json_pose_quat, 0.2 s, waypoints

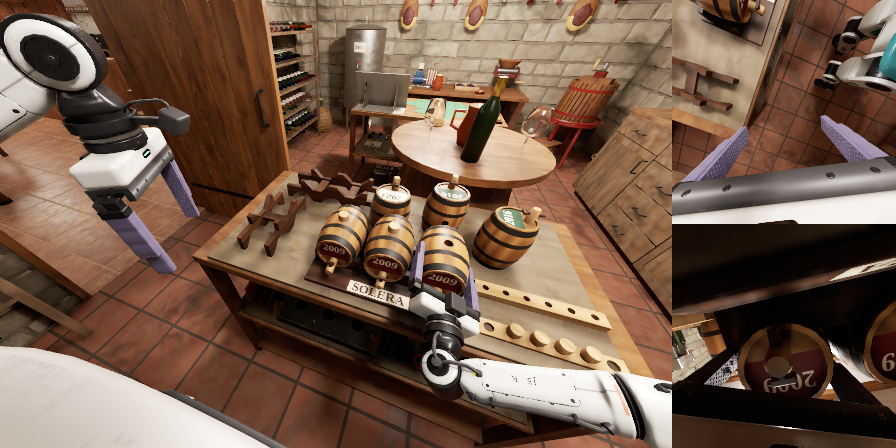R 574 -104 113, 100 0 0, 0 93 36, 123. L 320 389 272, 0 0 -100, -86 -50 0, 128. Base. Head 20 42. Camera 149 28 555, 70 25 -67, 34 -94 0
{"right": {"position": [0.574, -0.104, 0.113], "rotation": [0.697, 0.130, 0.694, 0.129], "gripper": 0.123}, "left": {"position": [0.320, 0.389, 0.272], "rotation": [0.000, -0.867, 0.499, 0.002], "gripper": 0.128}, "base": [0.000, 0.000, 0.000], "head": [0.349, 0.734]}

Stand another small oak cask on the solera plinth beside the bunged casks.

{"right": {"position": [0.574, -0.104, 0.112], "rotation": [0.694, 0.133, 0.696, 0.130], "gripper": 0.128}, "left": {"position": [0.320, 0.389, 0.271]}, "head": [0.342, 0.733]}
